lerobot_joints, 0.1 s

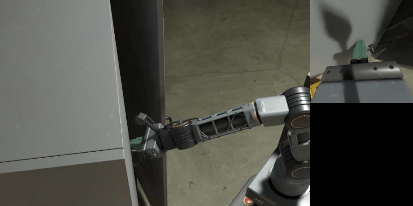R joints 47 5 108 -45 19 -126, 394 -421 1202, 37 -73 -57, -90 -44 -2, 0. Torso joints 533. Camera 972 164 2640, -43 -37 -83, -62 79 -3
{"j1.pos": 47.1, "j2.pos": 5.1, "j3.pos": 107.5, "j4.pos": -44.6, "j5.pos": 18.6, "j6.pos": -126.5, "grip.pos": 0, "t1.pos": 533.2}

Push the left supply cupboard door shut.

{"j1.pos": 47.1, "j2.pos": 5.6, "j3.pos": 107.0, "j4.pos": -44.8, "j5.pos": 18.5, "j6.pos": -126.3, "grip.pos": 0, "t1.pos": 533.3}
